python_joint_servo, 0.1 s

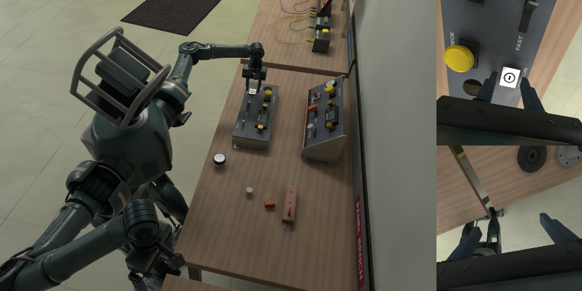R joints 151 70 -114 110 -60 114 -138, 328 -348 324, 1 0 -100, 0 -100 0, 110. L joints 88 109 -90 81 -89 88 -107, 225 685 82, 0 0 -100, -98 -18 0, 44. Torso joints 381. Base. Camera 595 -599 1107, -27 62 -73, 92 40 0
right.servo_j([2.637, 1.230, -1.998, 1.922, -1.042, 1.997, -2.409])
right.gripper.move(0.110)
left.servo_j([1.528, 1.900, -1.567, 1.421, -1.553, 1.537, -1.873])
left.gripper.move(0.044)
torso.move(0.381)
base.move(0.000, 0.000, 0.000)

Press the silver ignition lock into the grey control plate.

left.servo_j([1.526, 1.904, -1.559, 1.428, -1.554, 1.544, -1.869])
